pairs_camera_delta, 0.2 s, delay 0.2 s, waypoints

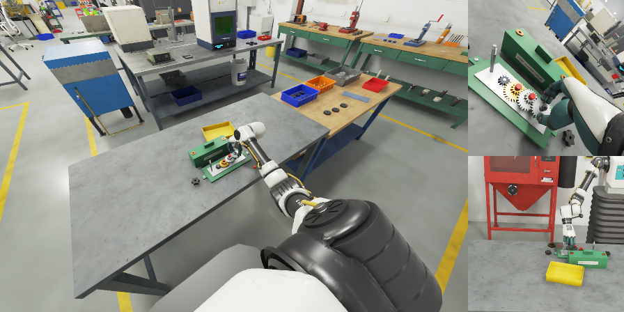R 7 -20 885, 0 68 73, -73 -50 47, 27, tips 15 25 125, 24 68 125, 7 68 125, -10 40 66, -21 39 60. Base. Head -36 47. Camera 708, 0 -68 -74

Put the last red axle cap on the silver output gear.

position x=+1 y=-13 z=-16 rotation rx=+0.0 ry=-0.1 rz=-0.1 grip=+1 thumb thumb_x=-1 thumb_y=-1 thumb_z=+0 index index_x=+0 index_y=+1 index_z=+0 middle middle_x=+0 middle_y=+0 middle_z=+0 ring ring_x=+0 ring_y=+0 ring_z=-1 little little_x=+0 little_y=+0 little_z=+0 | base forward=+0 left=+0 turn_left=+0.0
